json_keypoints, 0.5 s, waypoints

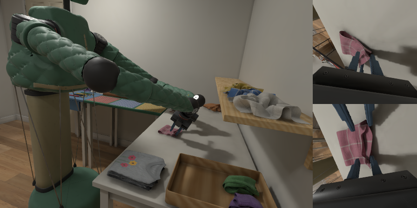R 769 71 811, -38 25 -89, 91 -10 -41, 30. L 793 164 815, -38 -50 -78, 91 -6 -40, 30. Base. Camera 931 -849 1213, -29 92 -25, 94 32 8
{"right": {"points": [814.2, 40.7, 918.3, 746.7, 73.1, 821.3, 791.7, 68.1, 801.1]}, "left": {"points": [838.4, 224.2, 908.0, 816.1, 162.6, 804.4, 770.3, 165.5, 824.7]}, "base": [0.0, 0.0, 0.000]}

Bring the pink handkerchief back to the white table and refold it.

{"right": {"points": [819.2, 43.4, 945.6, 756.3, 70.9, 843.0, 811.0, 65.1, 824.3]}, "left": {"points": [848.3, 235.1, 935.3, 835.4, 174.8, 828.4, 780.8, 181.5, 847.0]}, "base": [-0.1, 0.0, 0.000]}
